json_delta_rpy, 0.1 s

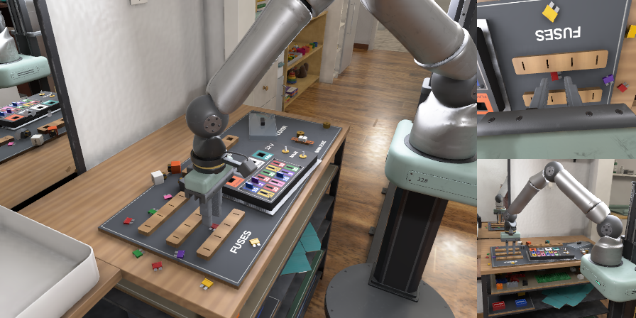R 441 -401 44, 0 0 -100, 100 1 0, 26. Base. Camera 948 -71 521, -77 -41 -49, -47 88 0

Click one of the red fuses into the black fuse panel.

{"arm": {"position": {"x": -0.9, "y": -0.5, "z": -5.1}, "rotation": {"roll": 0.0, "pitch": 0.0, "yaw": 1.5}}}
